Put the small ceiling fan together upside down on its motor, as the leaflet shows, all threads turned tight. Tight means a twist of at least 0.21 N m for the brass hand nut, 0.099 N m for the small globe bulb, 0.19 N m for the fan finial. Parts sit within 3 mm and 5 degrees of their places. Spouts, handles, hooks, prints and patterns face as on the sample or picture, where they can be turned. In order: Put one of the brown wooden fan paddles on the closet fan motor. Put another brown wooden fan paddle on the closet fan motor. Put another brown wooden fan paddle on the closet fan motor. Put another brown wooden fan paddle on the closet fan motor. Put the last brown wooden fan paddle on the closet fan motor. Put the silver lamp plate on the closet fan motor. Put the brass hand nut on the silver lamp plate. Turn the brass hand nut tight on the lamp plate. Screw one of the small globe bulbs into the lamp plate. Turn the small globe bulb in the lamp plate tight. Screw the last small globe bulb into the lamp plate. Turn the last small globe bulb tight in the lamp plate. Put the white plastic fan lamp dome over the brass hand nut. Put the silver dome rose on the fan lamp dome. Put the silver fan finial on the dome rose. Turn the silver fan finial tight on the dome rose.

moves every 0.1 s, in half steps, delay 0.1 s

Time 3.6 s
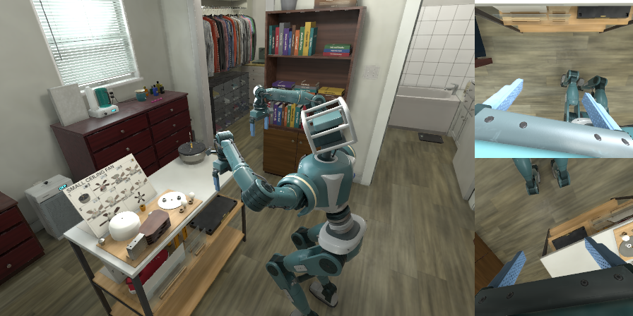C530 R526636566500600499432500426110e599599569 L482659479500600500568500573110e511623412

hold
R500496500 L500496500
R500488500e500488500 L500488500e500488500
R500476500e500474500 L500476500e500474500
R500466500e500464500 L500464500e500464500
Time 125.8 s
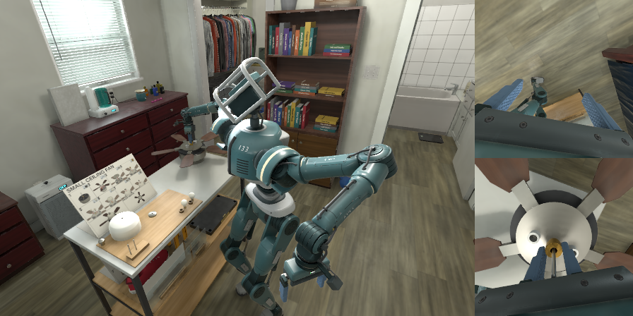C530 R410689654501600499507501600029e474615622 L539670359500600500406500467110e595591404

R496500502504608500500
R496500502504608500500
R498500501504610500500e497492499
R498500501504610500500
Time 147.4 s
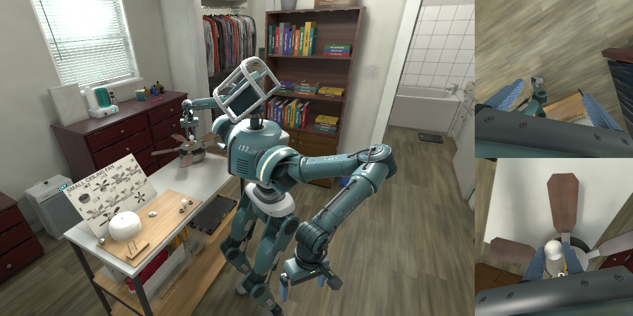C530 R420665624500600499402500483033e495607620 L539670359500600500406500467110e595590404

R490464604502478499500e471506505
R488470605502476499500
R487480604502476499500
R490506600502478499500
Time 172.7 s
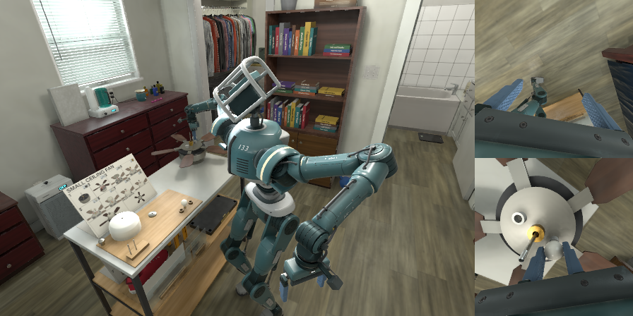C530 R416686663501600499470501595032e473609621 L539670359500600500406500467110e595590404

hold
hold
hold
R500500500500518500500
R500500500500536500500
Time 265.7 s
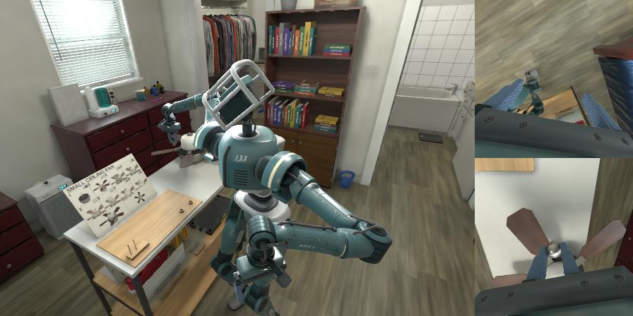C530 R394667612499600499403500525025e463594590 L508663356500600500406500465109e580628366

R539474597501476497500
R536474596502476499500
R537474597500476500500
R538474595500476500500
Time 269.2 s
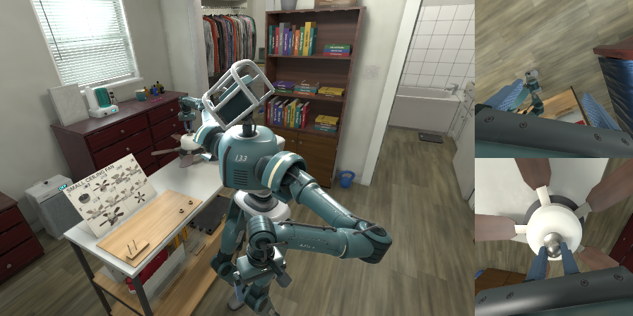C530 R410668655500600500401500513025e453609594 L508663356500600500406500465109e580628366

R499500498501592502500
R497502499503592501500
R497502499503594501500
R497502499503592501500
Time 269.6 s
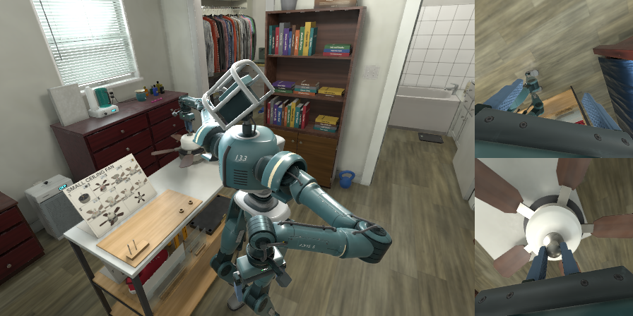C530 R410668655500600500432501574025e452608593 L508663356500600500406500465109e580628366

R497502499503592501500
R497502499503592501500
R497500499503592501500
R497502499503592501500
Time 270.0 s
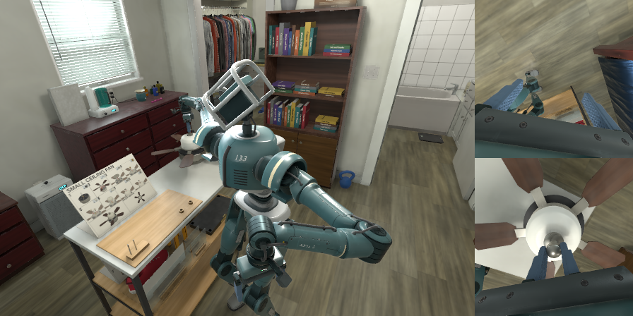C530 R410668655501600499495501600025e451607593 L508663356500600500406500465109e580628366

R497502499503592501500
R497502499504592500500
R497502499504592500500
R497502499502592499500
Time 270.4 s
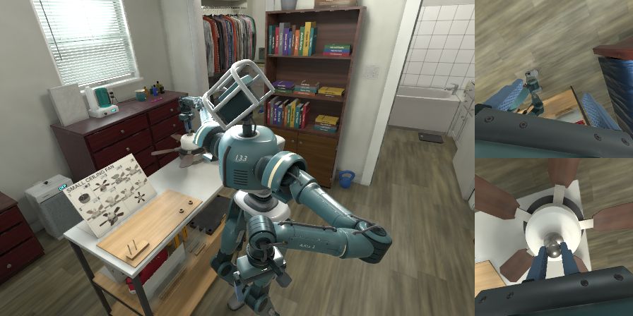C530 R410668655500600499560501580025e451605593 L508663356500600500406500465109e580628366

R497502499502592499500
R497502499502592499500
R497502499502592499500
R497502499502592499500
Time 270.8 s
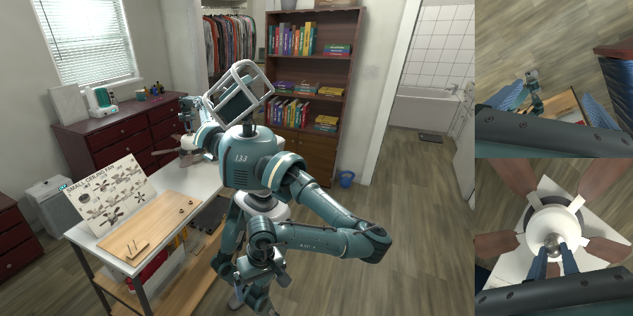C530 R410668655500600499597500523025e450604592 L508663356500600500406500465109e580628366

R497502499502590499500
R497502499502592499500
R497502499500590500500
R497504499501590502500
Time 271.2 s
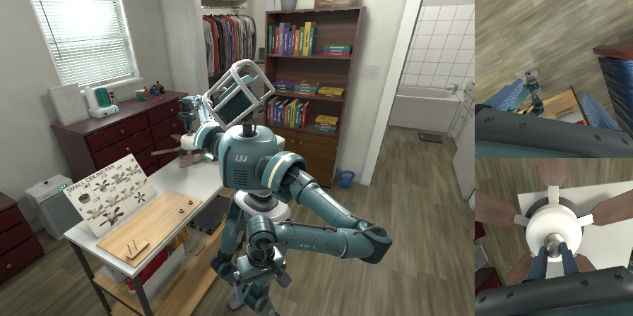C530 R410668655500600500589500454025e448602591 L508663356500600500406500465109e580628366

R497504499503592501500
R497502499501590502500
R497502499501590502500
R497502499501590502500
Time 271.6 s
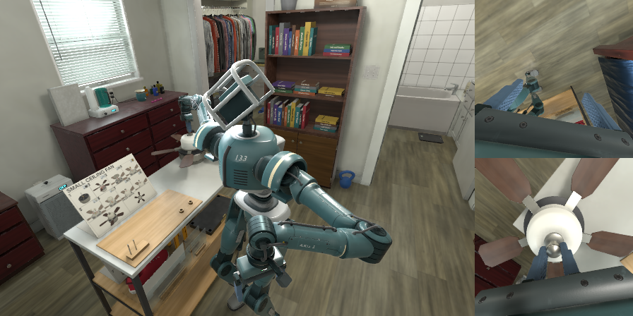C530 R410668655500600500539500408025e446601590 L508663356500600500406500465109e580628366

R497502499503592501500
R497502499503592501500
R497502499503592501500
R497502499503566501500
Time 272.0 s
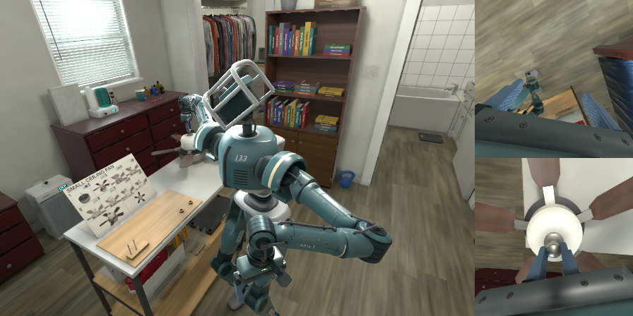C530 R410668655500600499471499404025e444600590 L508663356500600500406500465109e580628366

R497502499503528501500
hold
hold
R500500500500500500500
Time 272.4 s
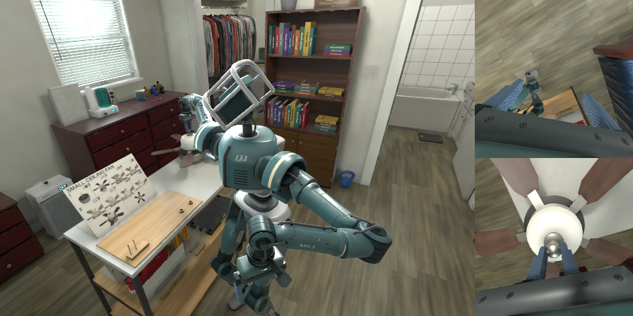C530 R410668655500600500443499418025e444599589 L508663356500600500406500465109e580628366

hold
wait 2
R497502499502452499510
R497502499501406497500
R497502499499390498500
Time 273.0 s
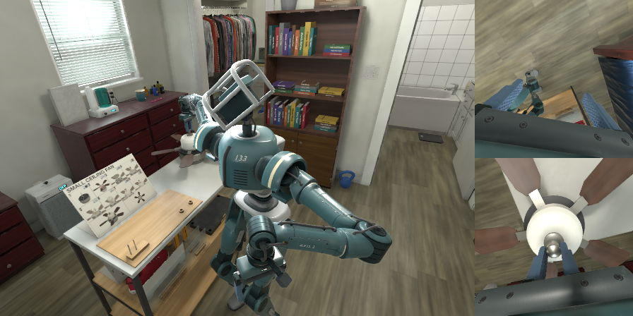C530 R410668655500600500455500411025e444599589 L508663356500600500406500465109e580628366

R500500500499390498500
R501500502500390500500
R501500502500392500500
R501500502499390498500
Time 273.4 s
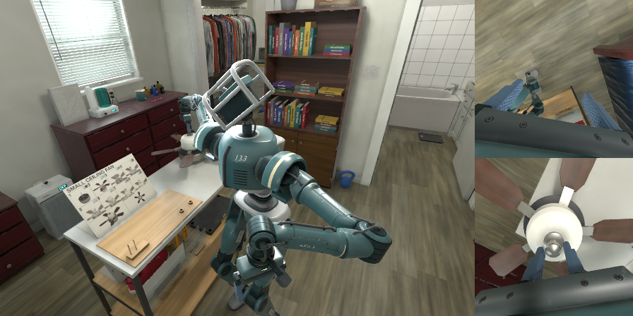C530 R409668655500600500536500407035e446600590 L508663356500600500406500465109e580628366

R500502500499390498500
R500502500499392498500
R500500500499390498500
R500500500499392498500
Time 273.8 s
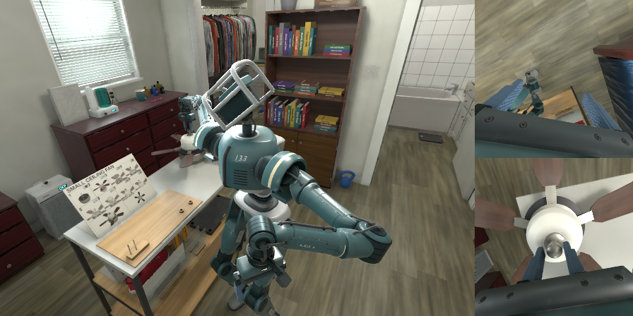C530 R409669655500600500593500464035e448602591 L508663356500600500406500465109e580628366

R500500500498392501500
R500500500498390501500
R501500502499390498500
R500500500499390498500
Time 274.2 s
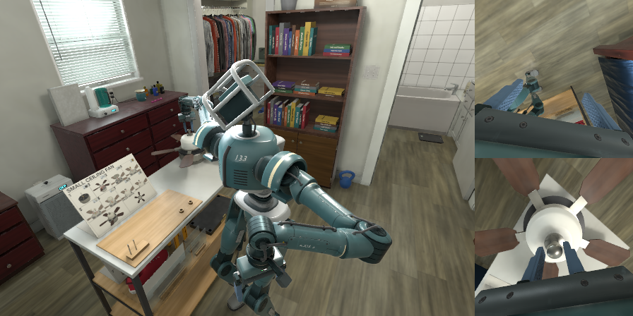C530 R409668655500600500589500545035e450604592 L508663356500600500406500465109e580628366

R499500498499392498500
R500500500500392500500
R500500500498390501500
R500500500497390499500
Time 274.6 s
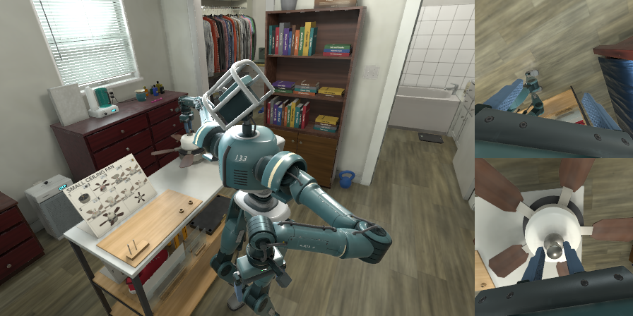C530 R409668655500600500527500596035e451605592 L508663356500600500406500465109e580628366

R500500500499390498500
R500502500499390498500
R500500500500390500500
R498500501500390500500
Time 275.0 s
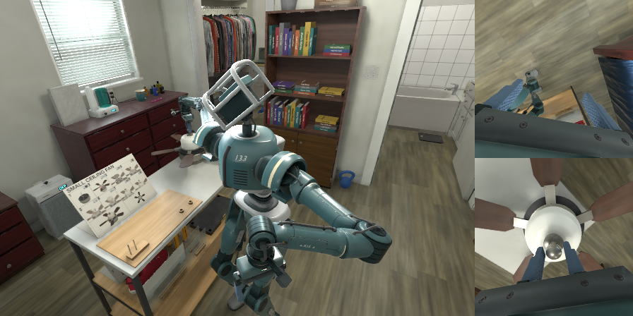C530 R409668655500600500446500584035e452607593 L508663356500600500406500465109e580628366

R501500502499392498500
R500500500499390498500
R500500500499398498500
R500500500497438499500
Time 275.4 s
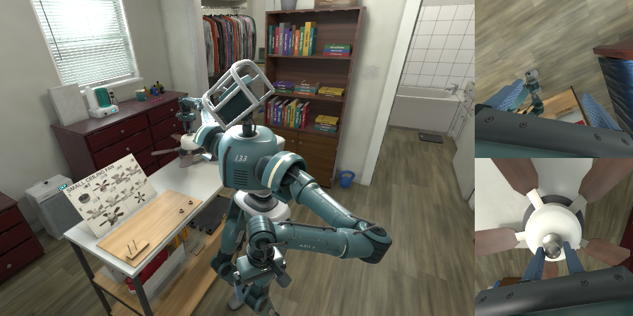C530 R409668655500600500401500516035e453608593 L508663356500600500406500465109e580628366

R500500500498478501500
R500500500500496500500
hold
R500500500500508500465
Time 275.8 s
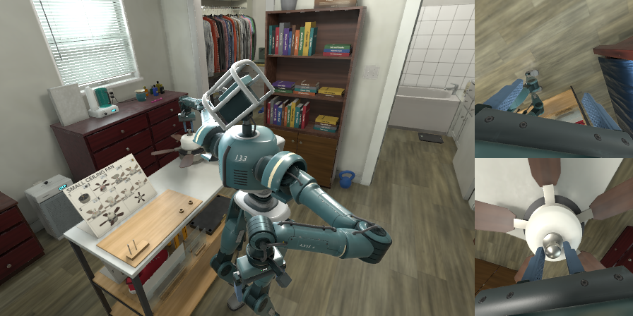C530 R409668655500600500401500488035e452609593 L508663356500600500406500465109e580628366

R500500500500548500500
R500500500503588501500
R497500499503606501500
R497500499501610502500e500500500
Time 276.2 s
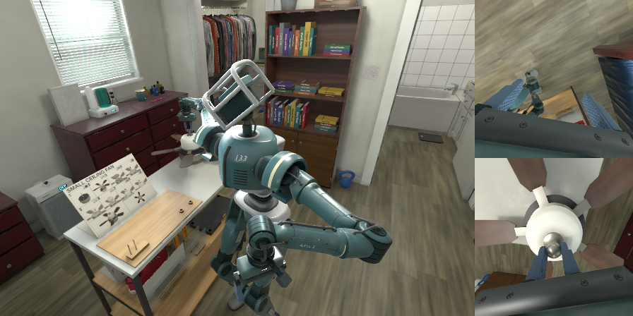C530 R410668655500600500402500522025e452608593 L508663356500600500406500465109e580628366

R497500499501610502500
R497500499501608502500
R496500500504610503500
R496500500504610503500
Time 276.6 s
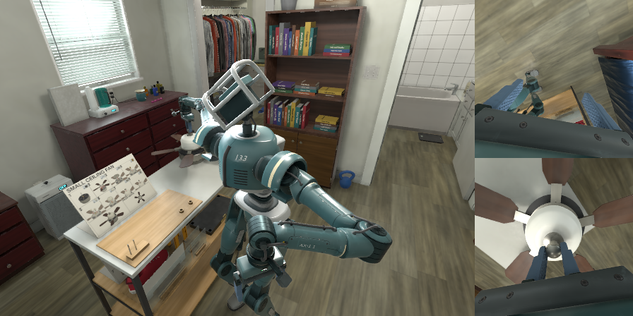C530 R410668655501600499451501587025e451608593 L508663356500600500406500465109e580628366

R496500500504608503500
R496500500504608503500
R496500500504610500500
R496500502504610500500
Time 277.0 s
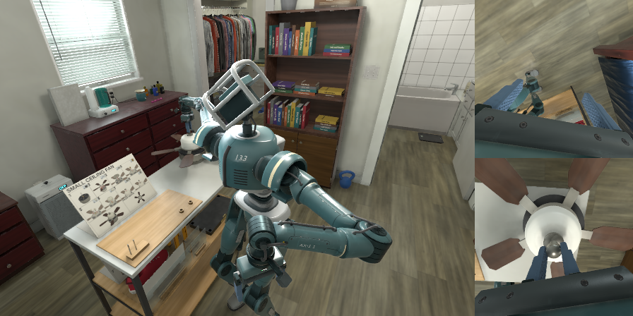C530 R410668655500600499532501595025e451606593 L508663356500600500406500465109e580628366

R496498502504608500500
R496498502504608500500
R496498502504610500500
R496498502504610500500
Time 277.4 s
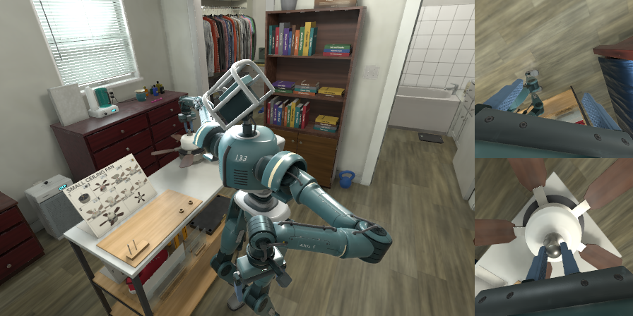C530 R410669654500600499592501540025e450604592 L508663356500600500406500465109e580628366

R496498502502610499500
R498498501502608499500
R498498501503610501500
R498498501503610501500
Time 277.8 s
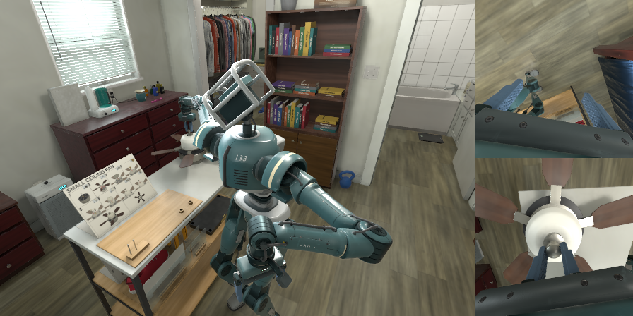C530 R410669654500600499591500458025e448602591 L508663356500600500406500465109e580628366

R498498501503610501500
R498498501503610501500
R498498501503608501500
R498498501503610501500
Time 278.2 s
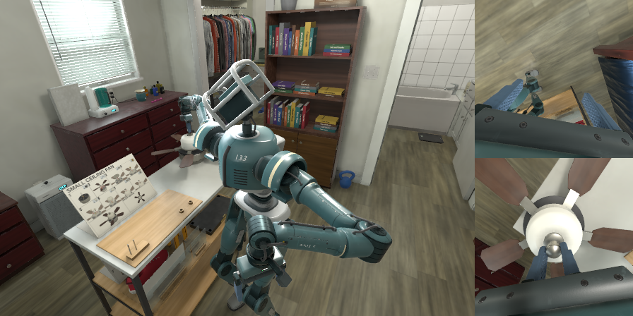C530 R410669655500600499530499405025e446601590 L508663357500600500406500465109e580628366

R500498500503610501500
R499498498503602501500
R499496498504562500500
R499496498502522499500
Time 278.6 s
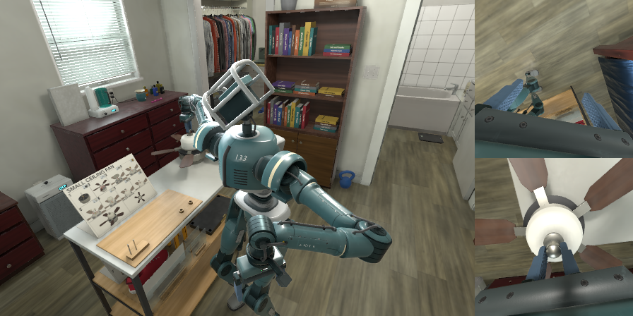C530 R410669655500600499452499413025e443600589 L508663357500600500406500465109e580628366

R499498498502504499500
hold
hold
R499500498500500500500
hold
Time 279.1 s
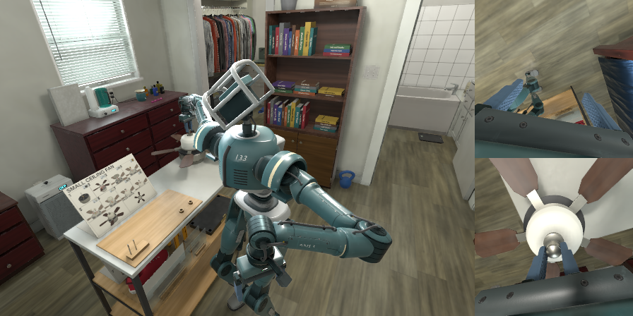C530 R410669655500600500443500418025e443599589 L508663357500600500406500465109e580628366

hold
hold
R499498498502450499510
R499498498499404498500
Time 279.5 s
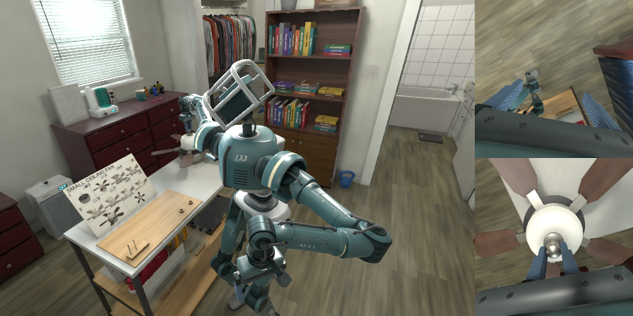C530 R410669655500600500446500416025e443599589 L508663356500600500406500465109e580628366

R499498498499390498500
R500500500500390500500
R503500501500390500500
R503500501499390498500
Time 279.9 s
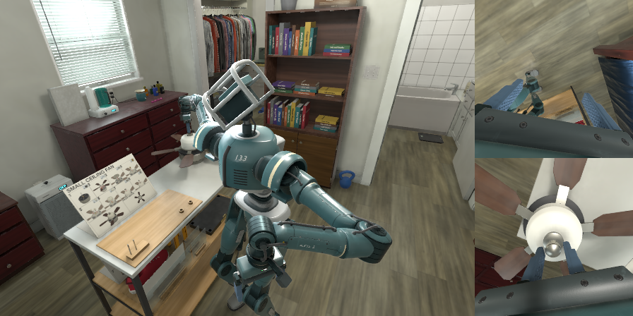C530 R409668654500600500526500403035e445600590 L508663356500600500406500465109e580628366

R500500500499392498500
R500500500499390498500
R500500500500390500500
R500500500500390500500
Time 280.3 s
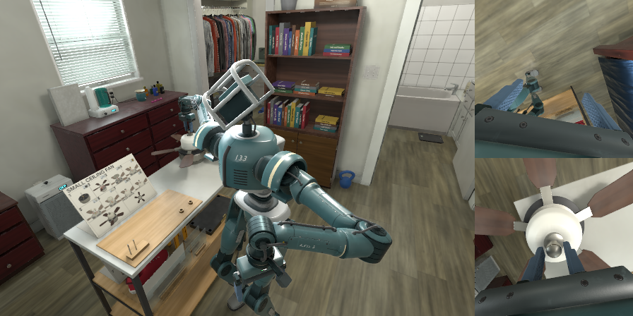C530 R410668655500600500589500455035e447601591 L508663356500600500406500465109e580628366

R500500500499390498500
R500500500499392498500
R500500500499392498500
R500500500497390499500
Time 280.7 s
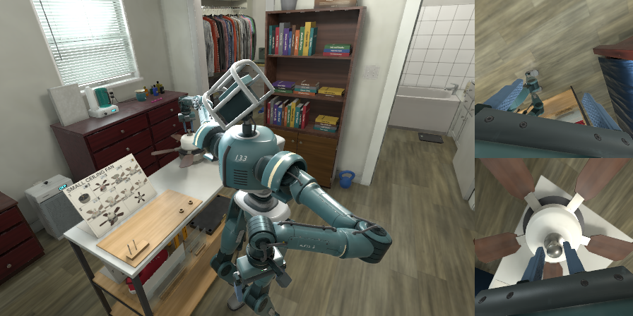C530 R409668655500600500593500536035e449603592 L508663356500600500406500465109e580628366

R500502500498390501500
R500502500500392500500
R501500502499392498500
R500500500499390498500
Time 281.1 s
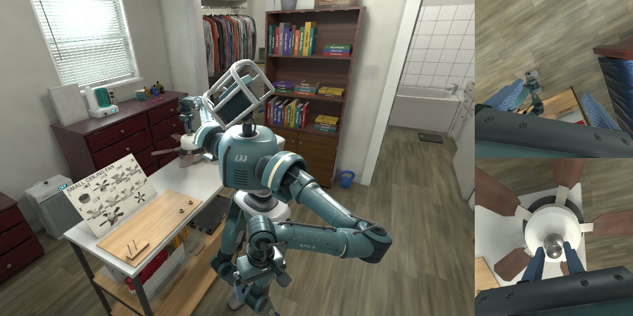C530 R410668655500600500536500593035e451604592 L508663356500600500406500465109e580628366

R499500498499390498500
R500500500499390498500
R500500500497390499500
R500500500497392499500
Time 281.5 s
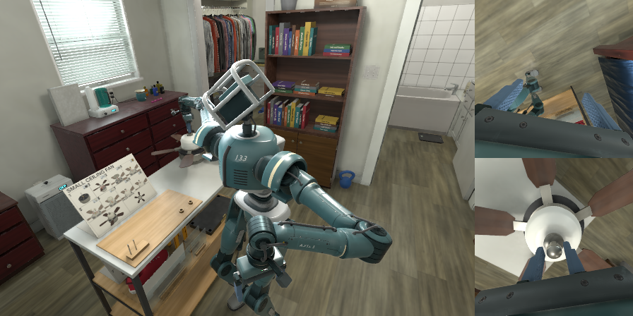C530 R409668655501600500455500589035e452606593 L508663356500600500406500465109e580628366

R500500500498392501500
R500500500500390500500
R500500500499390498500
R500500500499398498500
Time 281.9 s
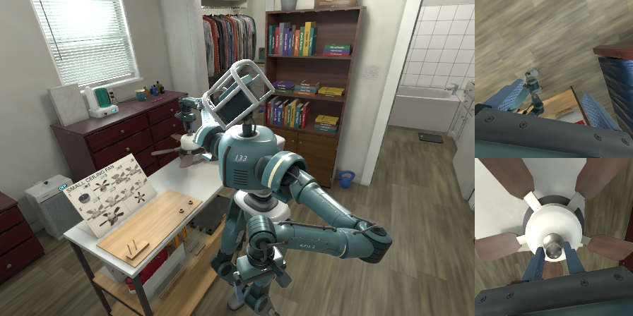C530 R409668655500600500404500526035e453607593 L508663356500600500406500465109e580628366

R500500500500438500500
R503500501500478500500
R500500500
hold
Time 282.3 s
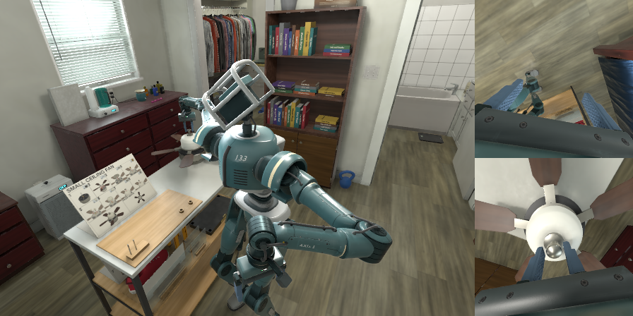C530 R410668655500600500401500488035e453608593 L508663356500600500406500465109e580628366

hold
hold
R500500500500546500465
R500500500500592500500
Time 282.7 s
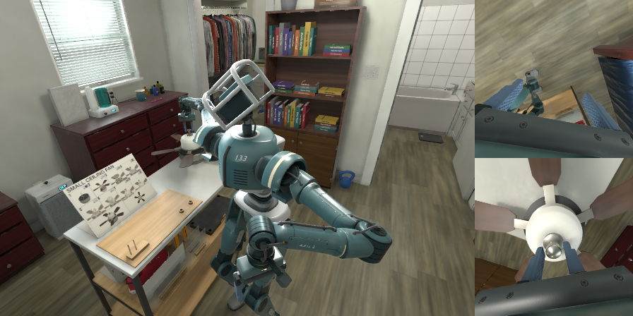C530 R409668655500600500400500493035e453608593 L508663356500600500406500465109e580628366

R500500500501608502500
R500500500501610502500e502498499
R500500500501610502500
R500500500503610501500
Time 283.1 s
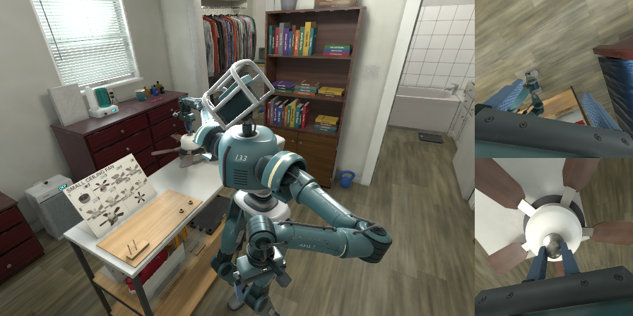C530 R410668655500600500427501568025e452607593 L508663356500600500406500465109e580628366

R500500500503610501500
R500500500503610501500
R500498500503610501500
R500498500503610501500
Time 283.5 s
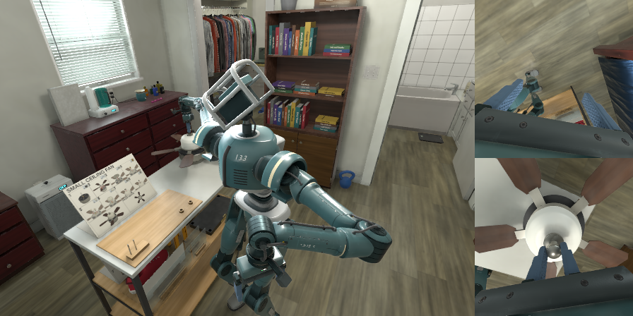C530 R410668655501600499501501600025e451606593 L508663357500600500406500465109e580628366

R500498500504610500500
R500498500504610500500
R500498500504610500500
R500498500504610500500
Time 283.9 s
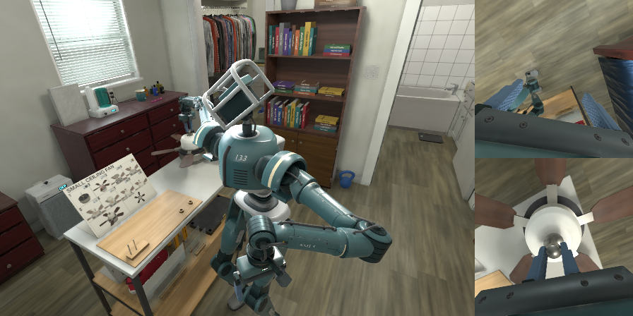C530 R410669655500600499575501566025e450605592 L508663356500600500406500465109e580628366

R500498500502610499500
R499498498502608499500
R497498499502610499500
R497498499502610499500
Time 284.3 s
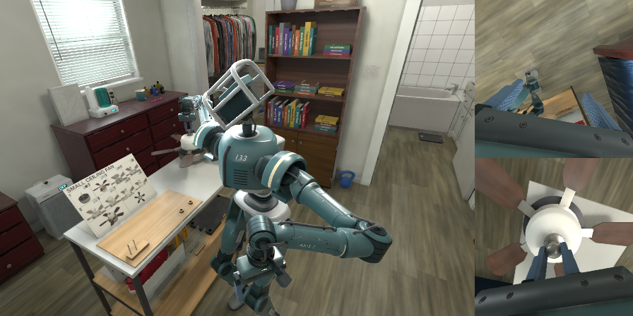C530 R410669655500600500599500489025e449602591 L508663356500600500406500465109e580628366

R497498499502610499500
R497498499503610501500
R497498499501610502500
R497498499501610502500
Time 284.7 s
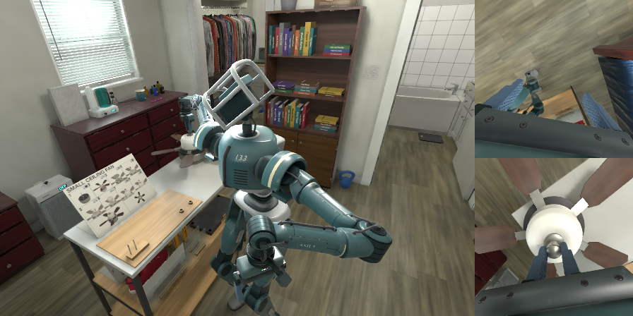C530 R410669655501600500559499419025e446601590 L508663357500600500406500465109e580628366

R497496499503610501500
R497496499504610503500
R497496499504610503500
R497496499503602501500
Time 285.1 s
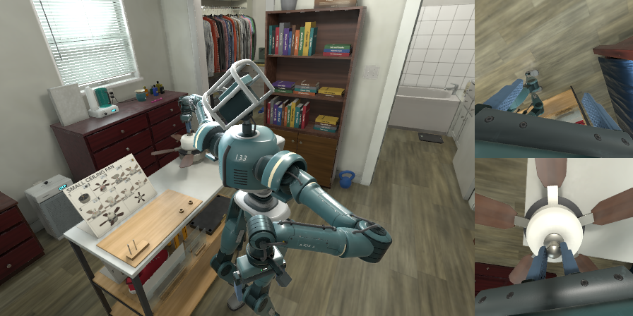C530 R410669655500600499479499402025e444599589 L508663357500600500406500465109e580628366

R497496499503564501500
hold
hold
hold
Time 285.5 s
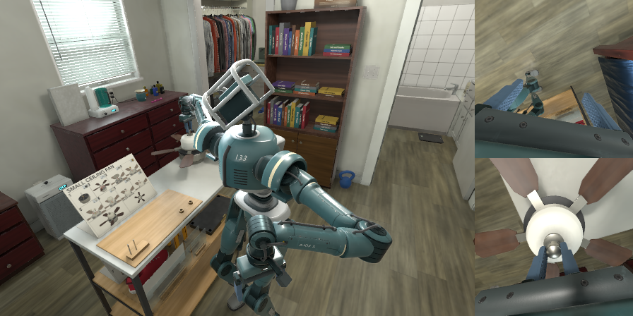C530 R410669655500600499443499418025e442599589 L508663357500600500406500465109e580628366

R499498498500500500500
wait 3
R500500500500500500500
hold
hold
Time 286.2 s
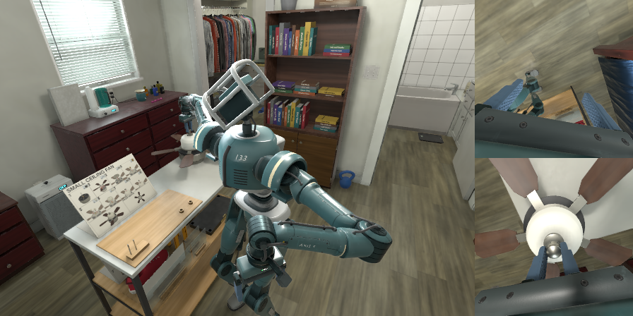C530 R410669655500600499443499418025e442599589 L508663356500600500406500465109e580628366

hold
R497498499502452499510
R497496499502406499500
R497496499500390500500
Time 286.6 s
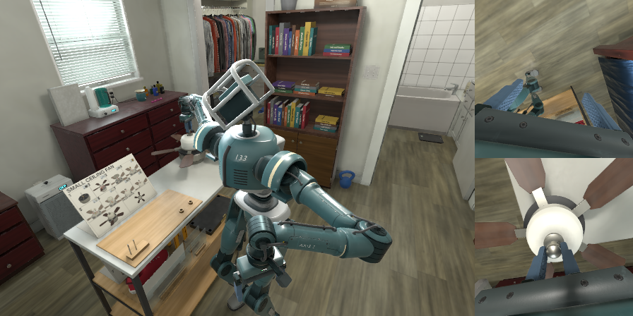C530 R410669655500600500464500407030e443599589 L508663356500600500406500465109e580628366

R500500500499388498500
R501502502499390498500
R501500502499392498500
R500498500500392500500
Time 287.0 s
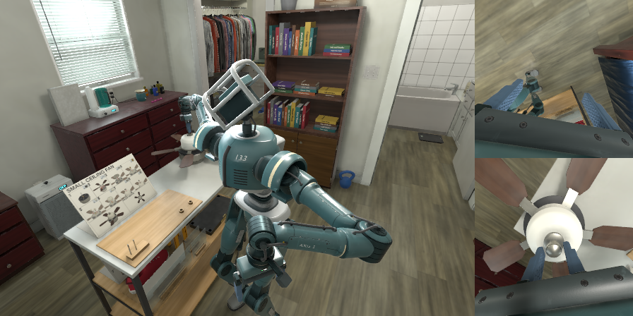C530 R409668655500600500546500411035e445600590 L508663356500600500406500465109e580628366

R500500500500390500500
R502502499499392498500
R500502500499390498500
R500500500499390498500
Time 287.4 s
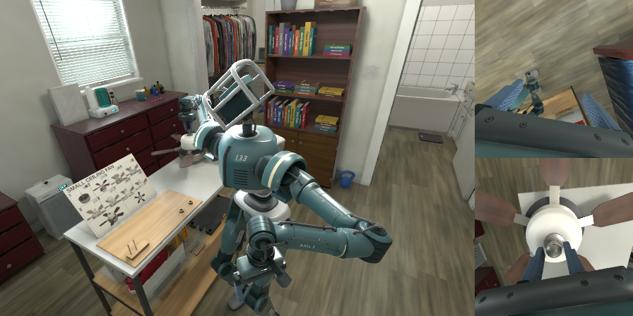C530 R410668655500600500597500474035e447601591 L508663356500600500406500465109e580628366

R500498500499392498500
R500500500497392499500
R500500500498390501500
R500500500500390500500
